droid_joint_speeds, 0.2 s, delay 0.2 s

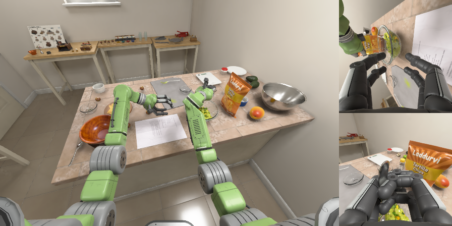R joints -11 13 45 60 -33 -71 150, 762 -246 209, 80 -56 -24, -55 -83 10, 0, tips 20 25 116, 18 -12 80, -18 -18 86, -18 13 116. L joints 2 20 57 32 93 -112 -33, 659 11 149, 18 -83 -53, -11 52 -85, 42, tips 19 29 147, 18 -29 147, -18 -29 147, -18 29 147. Torso joints 707. Base. Head 0 45. Camera 118 0 647, 71 0 -71, 0 -100 0

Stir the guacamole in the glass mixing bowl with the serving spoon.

[0.16, 0.15, 0.29, -0.02, 0.80, 0.02, -0.78, 1.00, 0.000, 0.000, 0.000, 0.000, 0.000, 0.000, 0.000, 0.000, 0.000, 0.000, 0.000, 0.000, 0.01, 0.03, -0.03, -0.02, 0.00, 0.01, -0.02, 0.67, 0.000, 0.000, 0.000, 0.000, 0.000, 0.000, 0.000, 0.000, 0.000, 0.000, 0.000, 0.000, 0.000, 0.000, 0.000, 0.00, 0.00, 0.00]
